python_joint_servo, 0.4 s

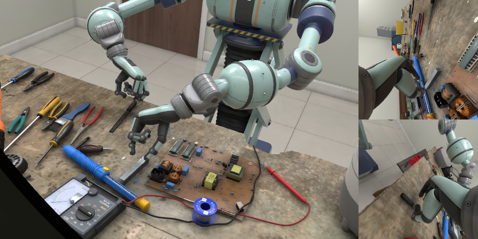R joints 52 50 -48 103 87 -65 -63, 560 -187 796, 40 3 -92, -8 100 0, 13, tips 17 27 106, 17 66 107, 6 43 74, -9 40 65. L joints 74 10 -66 50 80 -42 -77, 781 -9 822, 69 -1 -72, 2 100 0, 14, tips 15 -27 124, 15 -67 125, 6 -44 74, -10 -40 66. Torso joints 259. Camera 1389 364 1403, -76 -34 -56, -45 89 7
right.servo_j([0.907, 0.870, -0.843, 1.791, 1.523, -1.143, -1.106])
right.gripper.move(0.013)
right.move_thumb(0.017, 0.027, 0.106)
right.move_index(0.017, 0.066, 0.107)
right.move_middle(0.006, 0.043, 0.074)
right.move_ring(-0.009, 0.040, 0.065)
left.servo_j([1.292, 0.169, -1.149, 0.872, 1.389, -0.736, -1.352])
left.gripper.move(0.014)
left.move_thumb(0.015, -0.027, 0.124)
left.move_index(0.015, -0.067, 0.125)
left.move_middle(0.006, -0.044, 0.074)
left.move_ring(-0.010, -0.040, 0.066)
torso.move(0.259)

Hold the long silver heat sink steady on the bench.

right.servo_j([0.901, 0.861, -0.843, 1.771, 1.546, -1.149, -1.183])
right.gripper.move(0.015)
right.move_thumb(0.017, 0.026, 0.106)
right.move_index(0.017, 0.068, 0.108)
left.servo_j([1.273, 0.138, -1.110, 0.802, 1.458, -0.732, -1.514])
left.gripper.move(0.017)
left.move_thumb(0.014, -0.024, 0.124)
left.move_index(0.015, -0.069, 0.125)
